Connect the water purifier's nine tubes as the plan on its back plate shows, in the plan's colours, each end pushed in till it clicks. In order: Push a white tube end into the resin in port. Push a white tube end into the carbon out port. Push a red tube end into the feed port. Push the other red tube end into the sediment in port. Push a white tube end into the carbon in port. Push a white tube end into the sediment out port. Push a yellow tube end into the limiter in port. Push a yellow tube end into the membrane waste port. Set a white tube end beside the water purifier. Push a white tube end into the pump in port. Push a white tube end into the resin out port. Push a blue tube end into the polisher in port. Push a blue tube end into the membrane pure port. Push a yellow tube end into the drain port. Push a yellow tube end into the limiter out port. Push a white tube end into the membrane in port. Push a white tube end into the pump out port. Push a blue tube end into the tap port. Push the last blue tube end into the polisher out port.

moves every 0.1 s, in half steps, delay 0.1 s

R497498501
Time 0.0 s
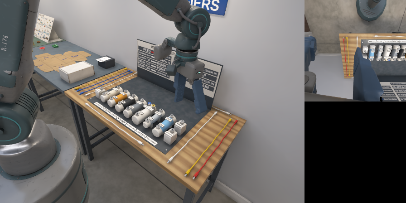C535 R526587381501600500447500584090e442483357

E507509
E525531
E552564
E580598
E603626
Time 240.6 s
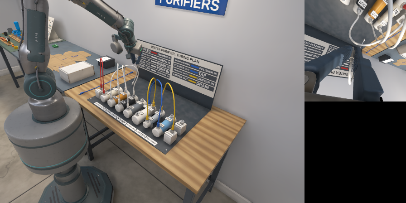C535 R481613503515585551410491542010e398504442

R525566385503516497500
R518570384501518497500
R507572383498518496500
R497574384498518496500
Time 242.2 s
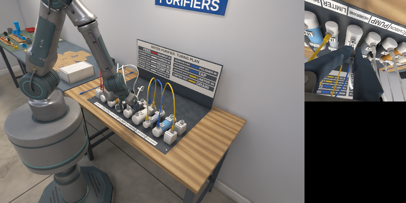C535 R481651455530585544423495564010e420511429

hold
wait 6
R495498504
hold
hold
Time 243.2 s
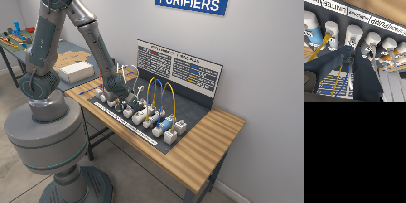C535 R481651456530585544423495564010e420511430

hold
R500502500
R501506502500500503500
R503512500501500504500
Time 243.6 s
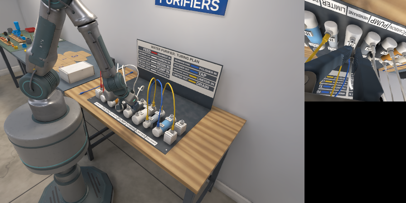C535 R481652456530585544423494564010e421511429

R504516499
R502518499501500502500
R500520500
R497520500
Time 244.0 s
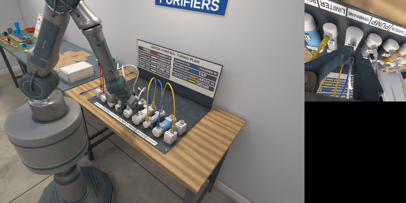C535 R482656456528585545423492563010e426514429

R497522500
R497522500
R497526500
R497532500
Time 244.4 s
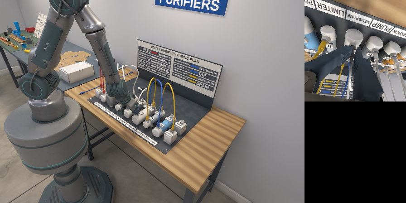C535 R482659456529584545423492563010e430516428

R497538500
R497538500
R497526503
R497516502495502507500
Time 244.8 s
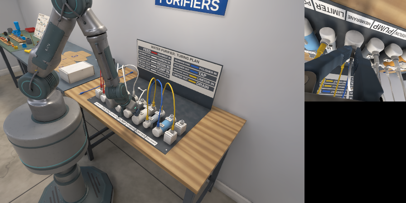C535 R482661455530583546423493563010e432518428

R497502502
R497496503
R497490503
hold
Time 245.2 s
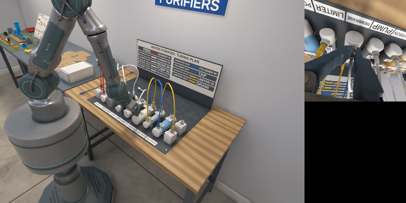C535 R482661455528585544424492564010e430517429

hold
hold
R497490503502500499520
hold
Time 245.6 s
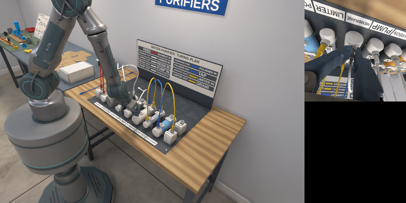C535 R482661455528585544424492564010e430517429

hold
hold
hold
hold
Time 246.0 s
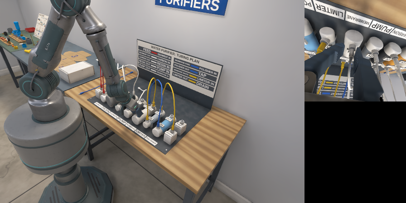C535 R482660456528585544424492564030e429516429

hold
hold
R494494499
R487488497
R481482492
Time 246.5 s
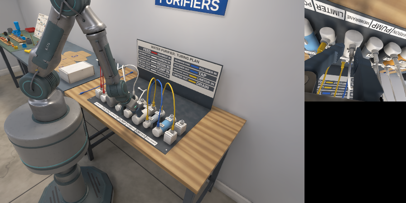C535 R480659455528585544424492564030e428515429

R475472485
R471462480
R472444484504504502500
R477424493509510505500
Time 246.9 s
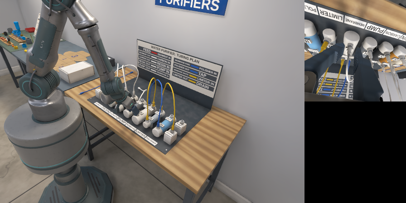C535 R476652452529585545424491565030e418510427

R486408514515518511500
R495400536519526518500
R505406558522532523500
R510414569526536528500
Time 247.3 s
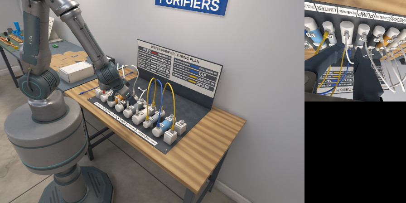C535 R475630460527582551441472576030e400503430

R516428578526538534500
R521440583524538537500
R527456587523538541500
R531470590522538544500
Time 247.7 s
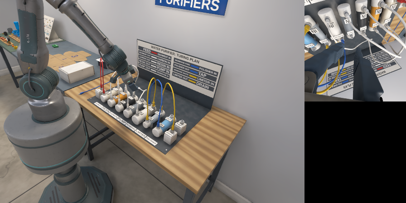C535 R480619477520579557474448581030e397503433

R534488595519536547500
R534502597516536548500
R534516601513536550500
R530526603510534549500
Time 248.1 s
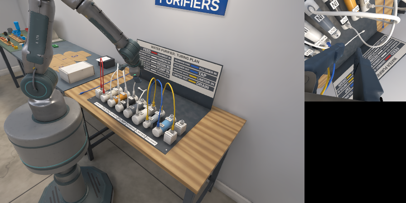C535 R486620495509579561510438578030e410507440

R525538602506534549500
R518546602503534549500
R510556605501536548500
R504564604499536545500
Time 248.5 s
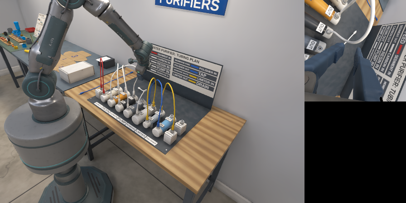C535 R491631519495579562553450569030e425516451

R495570601496536544500
R487576599494536542500
R480584595493534540500
R476590588493532536500
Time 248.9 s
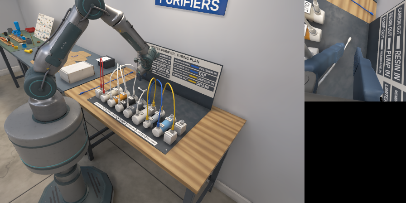C535 R489645537487579560577470557030e436528465

R475590576493528529500
R476586560495522522500
R481574538497514514500
R489560522499508507500
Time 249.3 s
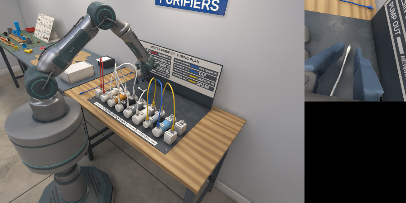C535 R484662550482579559588486545030e442540476

R494542509
R495528503
R497514500
hold
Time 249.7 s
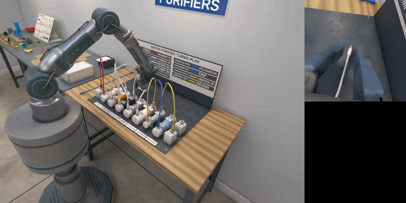C535 R483669551482578559589487544030e444544479

R499500498
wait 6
R501498497
hold
hold
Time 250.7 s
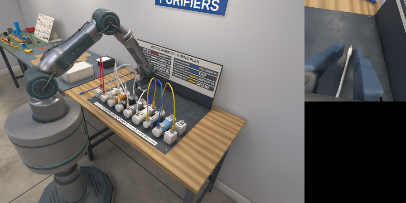C535 R484669551482578559589487544030e445545479

hold
R497498499
R496502501500500500493
R492508503
R492516506497500499492
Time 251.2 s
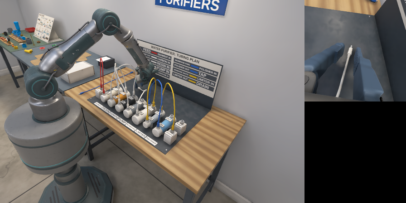C535 R483671551482578559589487544022e445545479

R492522506
R495524504
R497522500
R499516498
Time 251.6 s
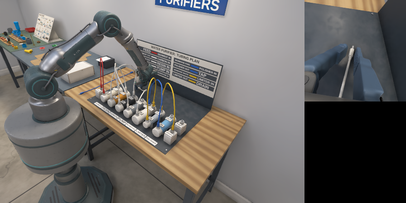C535 R482676552482579558589488544022e446548481

R499510498
R499504498
hold
R499500498500500500478
hold
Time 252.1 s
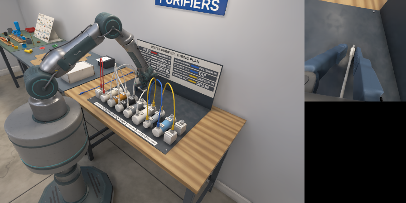C535 R482677552482579559589487544022e446549482

hold
hold
hold
hold
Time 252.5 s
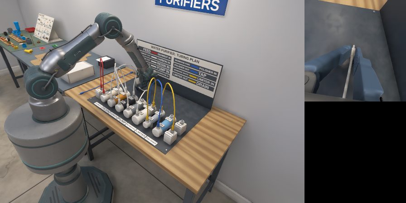C535 R482677552482579559589487544011e447549481

hold
hold
R499498498
R499496498
R499484498
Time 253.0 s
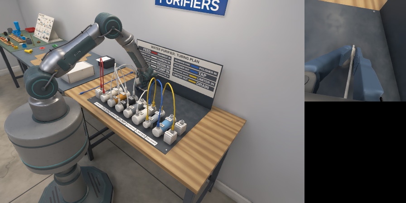C535 R482677552482579558589488544010e446549481

R499470498
R498446494498500501500
R500428487495500506500
R504412466486502511500
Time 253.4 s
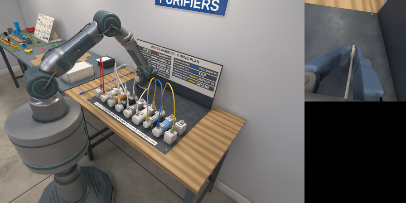C535 R482670552482579558589488544010e443543479

R508406445475504517500
R511410428463508519500
R516422417454514518500
R517434411446518513500
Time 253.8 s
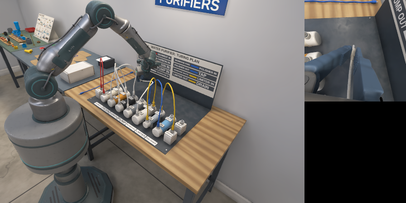C535 R484652540475587543591507540010e438533472

R517442408442522510500
R516448405438528505500
R516456404434534501500
R516464402431538496500
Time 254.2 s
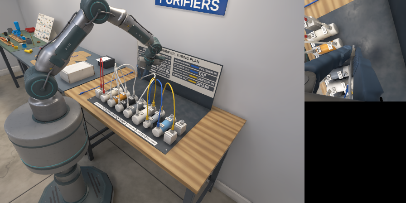C535 R488640522473596511596525516010e435530470

R513474401430542491500
R508490401428544487500
R504506404430544484500
R502526420442536481500
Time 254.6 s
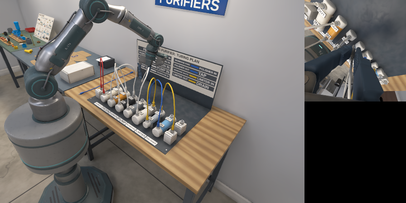C535 R490637502477593473596517476010e436532473

R500540439456526484500
R498548462471516488500
R496548480484508494500
R497538493
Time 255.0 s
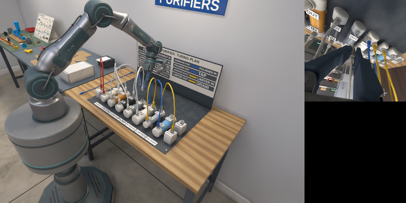C535 R491645491479585452590498457010e439538477

R498524496
R499512498
hold
R497500499
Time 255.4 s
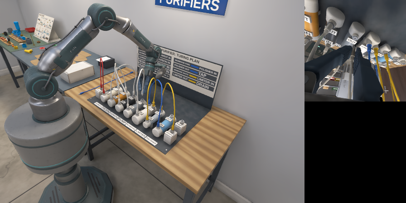C535 R491650491479584451590497457010e441540478

hold
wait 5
R499502498499500498500
R500506500498500496500
R499514503495500494500
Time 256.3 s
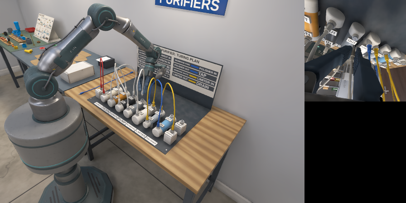C535 R491651491480584451590497457010e441540478

R499518503494500492500
R497520504
R498520501498500496500
R497522499
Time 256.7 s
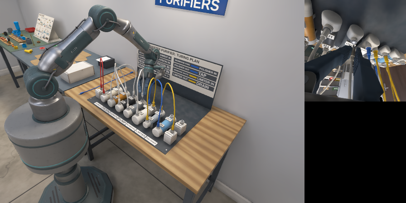C535 R491656491483584448590491457010e441542481

R499522498
R499522498
R497528499
R497534499
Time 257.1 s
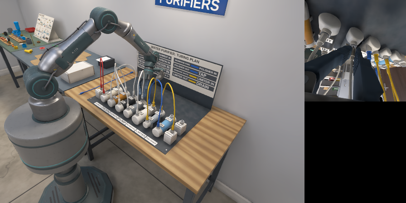C535 R491659491483583447590491457010e442545482

R497538499
R497538499
R497530497
R497516499
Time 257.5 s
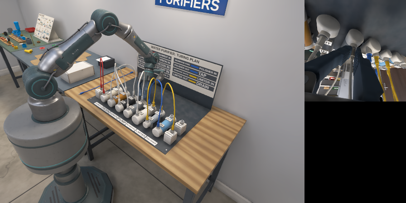C535 R491660491483583446590491457010e443546483

R497504499
R497498499
R497492497
R497490497
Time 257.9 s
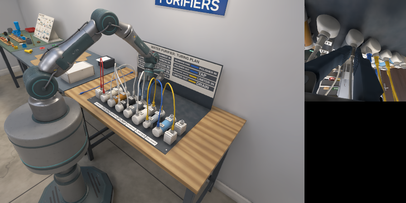C535 R491660491483583447590491457010e443545482

hold
hold
R497490499500500500519
hold
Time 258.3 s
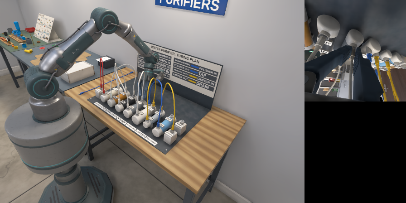C535 R491660491484584448590491457010e442544481

hold
hold
hold
R500498500
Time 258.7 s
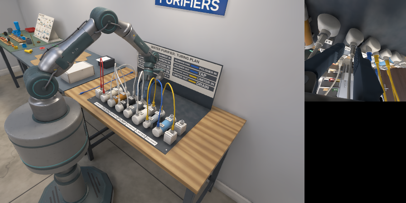C535 R491659491484584448590491457029e442544481

R504492505
R511484510
R517474518
R520466528501500502500
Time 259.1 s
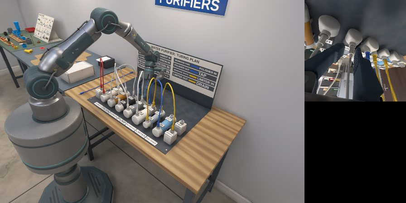C535 R493656494484584448590491457029e442544482

R510460546503492507500
R493456570510480517500
R465460590519464529500
R441470601526450539500
